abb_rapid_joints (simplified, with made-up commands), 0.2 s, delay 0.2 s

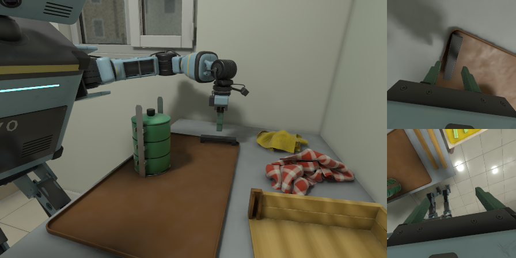R joints 15 138 46 101 138 -96 42, 417 -272 343, 0 0 -100, 0 -100 0, 110. L joints 138 64 -106 88 -83 88 40, 542 447 78, 0 0 -100, 30 -95 0, 50. Torso joints 320. Base. Camera 774 -280 324, -40 85 -33, 90 44 3
T_ROB_R: MoveAbsJ [15.2,138.0,46.3,101.4,138.5,-96.1,41.6], v10, fine, tool0;
T_ROB_R: g_MoveTo 110.0;
T_ROB_L: MoveAbsJ [138.4,63.9,-106.1,87.6,-83.0,88.1,40.3], v10, fine, tool0;
T_ROB_L: g_MoveTo 50.0;
Set_torso [320.2];
Set_base [0.0,0.0,0.0];

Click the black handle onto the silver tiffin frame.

T_ROB_L: MoveAbsJ [136.3,64.1,-106.4,87.8,-84.0,85.9,40.3], v100, fine, tool0;
